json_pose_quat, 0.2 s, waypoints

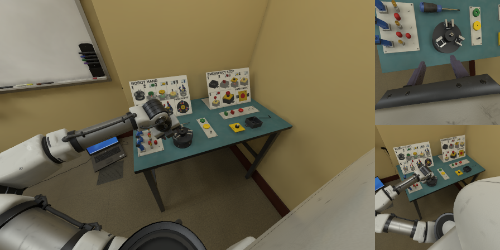R 664 -151 1030, 38 -29 -88, -2 -95 30, 60. Base. Head -26 41. Camera 246 -37 1452, 68 -33 -65, -44 -90 0
{"arm": {"position": [0.664, -0.151, 1.030], "rotation": [0.153, 0.969, 0.019, 0.193], "gripper": 0.060}, "base": [0.000, 0.000, 0.000], "head": [-0.451, 0.711]}

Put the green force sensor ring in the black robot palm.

{"arm": {"position": [0.695, -0.202, 1.015], "rotation": [0.158, 0.961, -0.039, 0.224]}, "head": [-0.448, 0.712]}
